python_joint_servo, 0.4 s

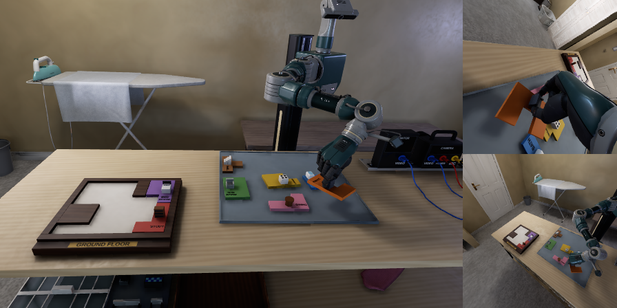R joints 88 66 -91 76 54 -101 92, 523 -541 100, -17 0 -99, 3 -100 0, 11, tips 15 28 124, 15 63 125, 7 45 63, -10 43 56, -22 41 51. Torso joints 617. Base. Camera 879 -1205 531, -69 56 -45, 61 79 4
arm.servo_j([1.535, 1.149, -1.580, 1.322, 0.938, -1.755, 1.608])
arm.gripper.move(0.011)
arm.move_thumb(0.015, 0.028, 0.124)
arm.move_index(0.015, 0.063, 0.125)
arm.move_middle(0.007, 0.045, 0.063)
arm.move_ring(-0.010, 0.043, 0.056)
arm.move_little(-0.022, 0.041, 0.051)
torso.move(0.617)
base.move(0.000, 0.000, 0.000)

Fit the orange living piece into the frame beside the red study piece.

arm.servo_j([1.545, 1.235, -1.565, 1.453, 0.899, -1.611, 1.377])
arm.gripper.move(0.000)
arm.move_thumb(0.017, 0.044, 0.120)
arm.move_index(0.018, 0.047, 0.120)
arm.move_middle(0.007, 0.045, 0.062)
arm.move_ring(-0.011, 0.043, 0.055)
arm.move_little(-0.021, 0.041, 0.051)
